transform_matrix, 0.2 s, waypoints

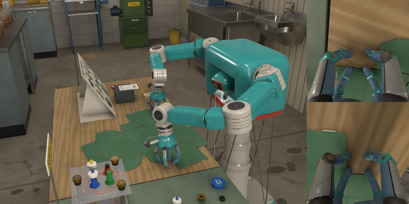R 409 -181 17, 5 -15 -99, -88 47 -12, 42, tips 0 -26 123, 26 0 123, 0 30 124, -27 0 124. L 501 291 16, -2 16 -99, 87 -48 -9, 41, tips 0 29 124, 26 0 123, 0 -26 123, -25 0 123. Base. Camera 815 1278 777, -23 -87 -43, -96 27 -3
right matrix: -0.479 -0.877 0.050 0.409 -0.871 0.467 -0.150 -0.181 0.108 -0.115 -0.987 0.017; gripper: 0.042; thumb: 0.000 -0.026 0.123; index: 0.026 0.000 0.123; middle: 0.000 0.030 0.124; ring: -0.027 0.000 0.124
left matrix: 0.488 0.873 -0.022 0.501 0.864 -0.479 0.156 0.291 0.126 -0.095 -0.988 0.016; gripper: 0.041; thumb: 0.000 0.029 0.124; index: 0.026 0.000 0.123; middle: 0.000 -0.026 0.123; ring: -0.025 0.000 0.123
base: 0.000 0.000 0.000

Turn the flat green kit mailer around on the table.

right matrix: -0.360 -0.929 0.091 0.442 -0.925 0.342 -0.166 -0.180 0.123 -0.143 -0.982 0.013; gripper: 0.044; middle: 0.000 0.032 0.126; ring: -0.032 0.000 0.125
left matrix: 0.365 0.929 -0.062 0.464 0.923 -0.352 0.158 0.300 0.125 -0.115 -0.986 0.011; gripper: 0.039; thumb: 0.000 0.027 0.124; ring: -0.030 0.000 0.125
